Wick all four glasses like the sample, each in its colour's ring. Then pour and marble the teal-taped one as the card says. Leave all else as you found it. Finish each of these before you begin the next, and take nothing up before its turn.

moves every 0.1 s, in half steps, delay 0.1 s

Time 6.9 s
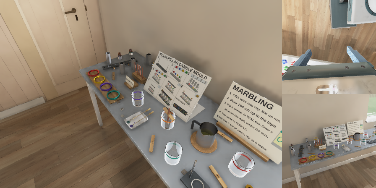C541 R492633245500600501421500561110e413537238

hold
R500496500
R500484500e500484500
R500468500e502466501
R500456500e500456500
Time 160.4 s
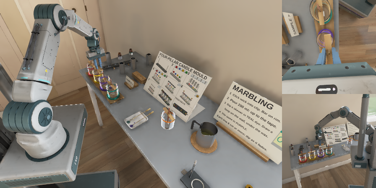C541 R420649493500600500418500442017e410547418

R525522507
R527528508501500498500
R519524505
R509522502
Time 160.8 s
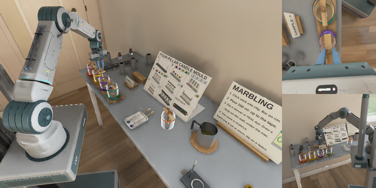C541 R424654494500600500418500442017e413550420

R504522501
R500520500
R500516500
R500508500
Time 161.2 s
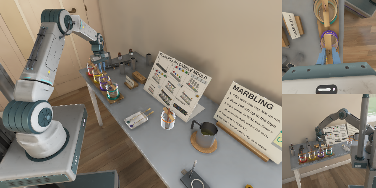C541 R425658495500600500418501442017e413553421

hold
hold
R500522497
R500546497
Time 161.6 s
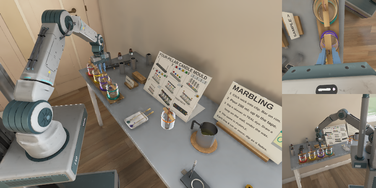C541 R425659495500600501418501442017e413553422

R501556498
R500546500
R498530499500500500500
R498518499
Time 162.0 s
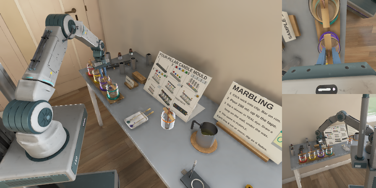C541 R425670494500600500418500442017e414559425

R500508500
hold
hold
hold
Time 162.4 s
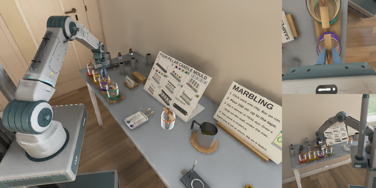C541 R425671494500600500418501442017e414559425

R500500500500500500517
hold
hold
hold
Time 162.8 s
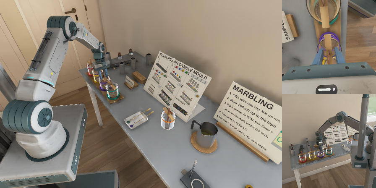C541 R425671495500600500418500442034e414560425

R498494499
R498470499
R500444500
R501424498
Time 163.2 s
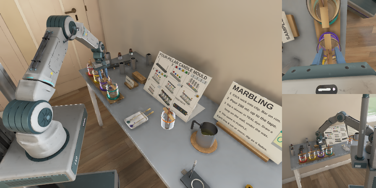C541 R425667495500600500418500442034e414556423

R504422495
R518436486
R539454469
R569470447
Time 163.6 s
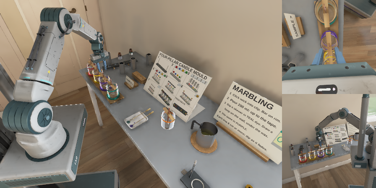C541 R427653493501600500418501442034e415548417

R591480431502498501506e540460458
R604490421e546466457
R605496420500498503500
R605500420
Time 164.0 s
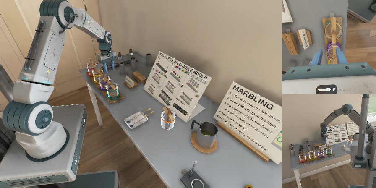C541 R446649479500600501419501441040e425540408

R607502418500498500500
R605502420500496500500
R605500420502496501500
R605502420
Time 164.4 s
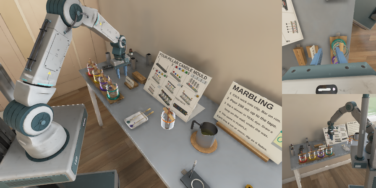C541 R469650462499600502420500440040e437537399

R604502418502498501500
R605500420502496501500
R605500420e552506462
R605502420502498501500e551510464
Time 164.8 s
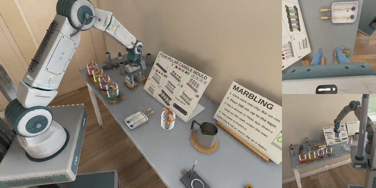C541 R491650446498600503422500438040e449537390

R605502420502498501500
R605502420502498501500
R605502420502496501500
R605502420
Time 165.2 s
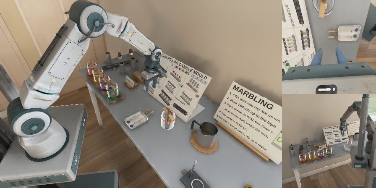C541 R514650429497600505423500437040e461541381

R604502418500498500500
R604500418502498501500
R604500421502498501500
R604504421502498501500
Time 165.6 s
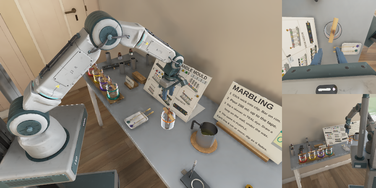C541 R536650413496600505424500435040e473549372

R604508421
R604518421500498500500
R599528425500498500500
R577544440
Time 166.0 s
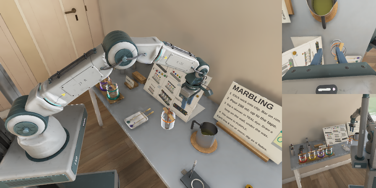C541 R558653396495600506425500434040e485566364

R555552459501498498500
R529544479
R512530494
R502514501
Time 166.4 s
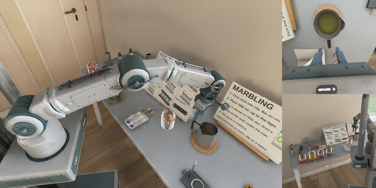C541 R568662389494600506426500433040e491578362

hold
R500500500
hold
R499504502
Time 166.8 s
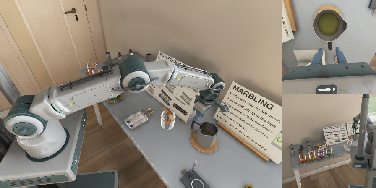C541 R568664389495600506426501433040e491579362

R491520508
R482540514502502501500e499504517
R483560515e502518517
R488570509500502500500e507530508
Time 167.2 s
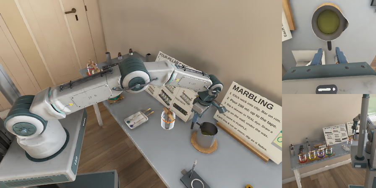C541 R566669391494600507425500434040e491580364

R495570504e509538502
R497562500e509540505
R500544500
R500528500
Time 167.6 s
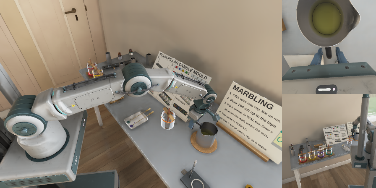C541 R565683392494600507425500434040e492588365

R501512498
hold
hold
hold
